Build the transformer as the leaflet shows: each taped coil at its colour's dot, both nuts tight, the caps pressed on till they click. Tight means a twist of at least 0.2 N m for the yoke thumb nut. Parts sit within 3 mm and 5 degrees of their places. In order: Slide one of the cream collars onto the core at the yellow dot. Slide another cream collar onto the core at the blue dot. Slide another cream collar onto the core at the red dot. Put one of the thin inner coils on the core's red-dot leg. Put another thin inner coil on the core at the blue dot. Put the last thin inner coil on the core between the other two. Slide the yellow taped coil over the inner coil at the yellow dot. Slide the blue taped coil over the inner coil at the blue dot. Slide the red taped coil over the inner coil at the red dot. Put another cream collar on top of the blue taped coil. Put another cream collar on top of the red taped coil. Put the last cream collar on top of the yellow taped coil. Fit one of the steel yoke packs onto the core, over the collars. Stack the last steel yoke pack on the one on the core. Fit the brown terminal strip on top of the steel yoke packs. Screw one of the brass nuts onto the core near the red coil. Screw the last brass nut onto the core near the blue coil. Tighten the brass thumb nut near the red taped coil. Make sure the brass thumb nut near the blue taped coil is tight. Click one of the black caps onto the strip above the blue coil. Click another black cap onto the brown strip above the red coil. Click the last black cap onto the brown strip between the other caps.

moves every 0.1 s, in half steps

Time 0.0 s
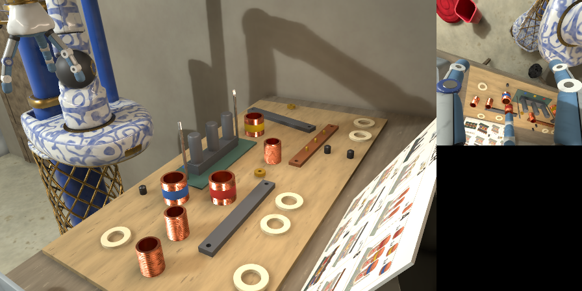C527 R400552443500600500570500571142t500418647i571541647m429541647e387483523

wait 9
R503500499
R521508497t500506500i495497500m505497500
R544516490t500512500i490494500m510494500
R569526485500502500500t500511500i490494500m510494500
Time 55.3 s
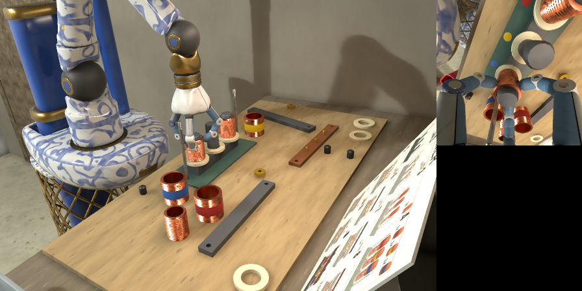C527 R475602447500600500583500444040t500469635i523513632m477513632e420485474

Rt500498500i502501500m499501500
Rt500497500i502501500m498501500
Rt500496501i504503501m495503501
Rt500498499
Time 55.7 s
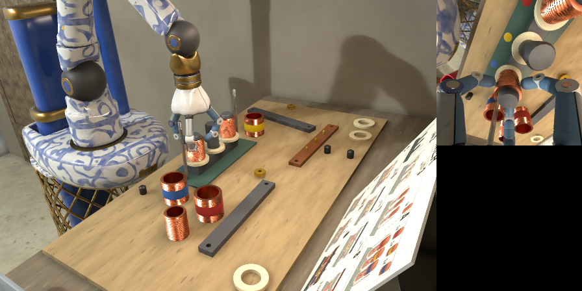C527 R475602447500600500583500444046t500466636i526514632m474515633e420485474

Rt500500499i503502501
Rt500502499
hold
Rt500501499
R500494500
R500474500
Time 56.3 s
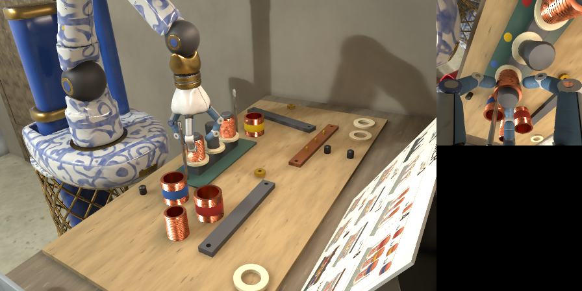C527 R475602447500600500583500444050t500467634i528516633m471517633e420485474

R500450500
R498426499
R499412497
R499418497
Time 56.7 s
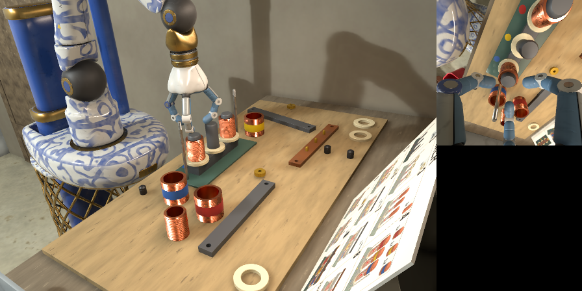C527 R475587447501600500583499444050t500467634i528516633m471517633e412484479

R499432490
R496452469501504503500
R492468445502510501500
R490484420502514501500
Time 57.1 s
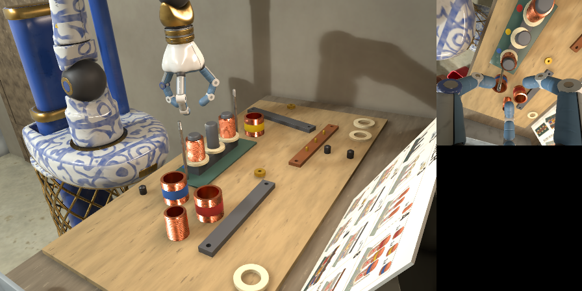C527 R474576441500600500581500441050t500467634i528516633m471517633e410483480

R488496404500516500500
R486508396499516502500
R486518396497516501500
R488526397497516501500
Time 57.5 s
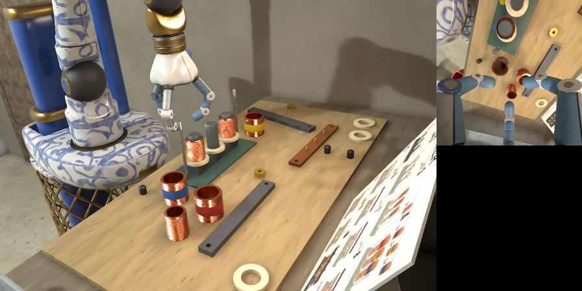C527 R471576423500600501574501433050t500467634i528516633m471517633e416485471

R486532400498518499500
R486542403498518499500
R489552410497516501500
R490564422497516501500
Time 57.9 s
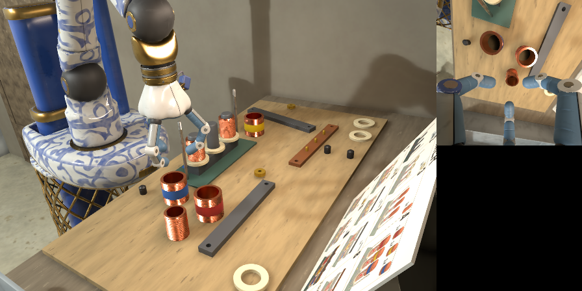C527 R468585400500600501564501423050t500467634i528516633m471517633e424490458

R491572437498516499500
R493570462498510499500
R498558484
R501532498
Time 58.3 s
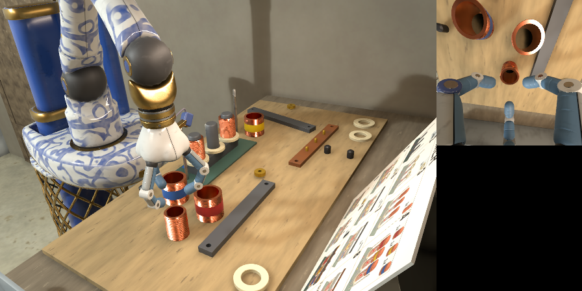C527 R467599390500600501558501419050t500467634i528516633m471517633e429496449

R500512500
hold
hold
hold
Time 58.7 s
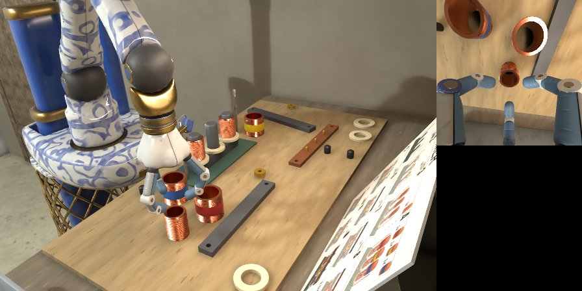C527 R467601390500600500558500419050t500467634i528516633m471517633e430496448

R502516501t500498503i503502504m497501504
R502532501t500497504
R502542501
R499542502
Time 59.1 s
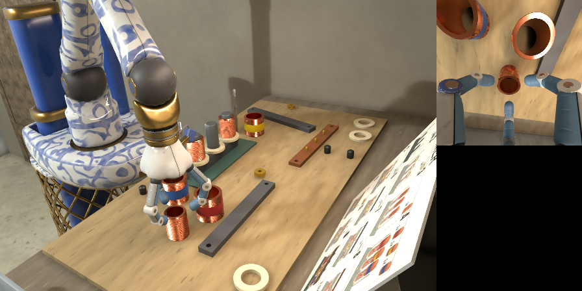C527 R467608391500600500558500419056t500464638i532518637m468518637e431498446

R499536502i500500501m500500501
R500524500
hold
R500502500
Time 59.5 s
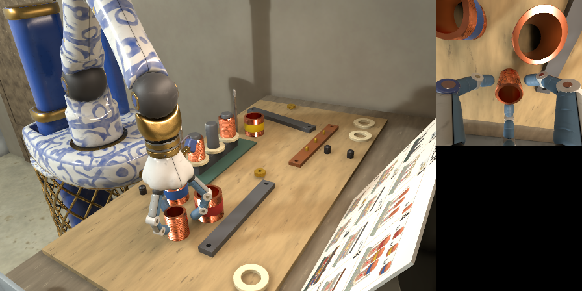C527 R467612391500600500558500419057t500464638i532518638m468518638e433499444

R500500500
hold
Rt500501498i498499497m503499497
Rt500508495i493496495m507496495
Rt500512495i490494495m510494495
Rt500509497i491495497m509495497
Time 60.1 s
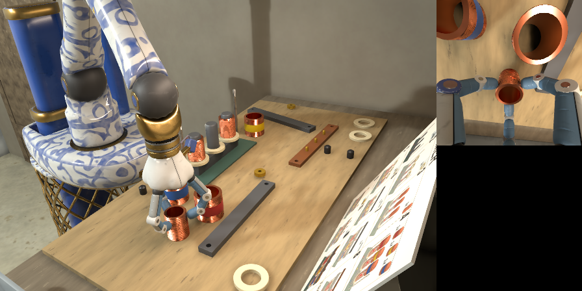C527 R467612391500600500558500419041t500472634i525514634m475514633e433499444

Rt500499502i498499499m508495499
Rt500495502i495497497m505498497
Rt500500501i491495494m508496494
Rt500507497i487493492m509495493
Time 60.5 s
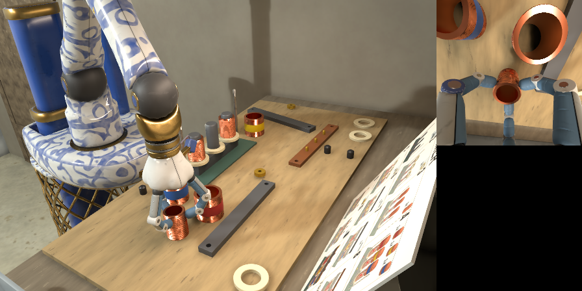C527 R467612391500600500558500419039t500468636i523512632m478512631e433499444

R500498500i490495495m508496496
R500486500i492495497
R501470503m507496497
R502446511500498500500
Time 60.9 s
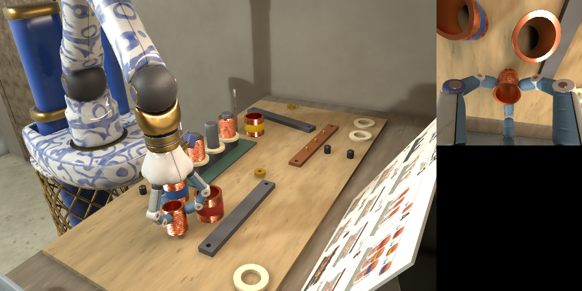C527 R467610391500600500558500419038t500469636i522512632m478512632e432498445

R506424523500494500500
R511416545500490500500
R515420565500488500500
R518430578502488501500
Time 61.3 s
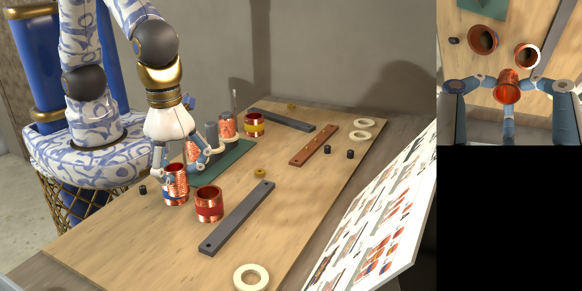C527 R470591402501600499564499423038t500469636i522512632m478511632e426491456

R521438585502488501500t500508496i493494496m507495497
R523450591502486501500
R524456596502486501500
R524462599502488501500
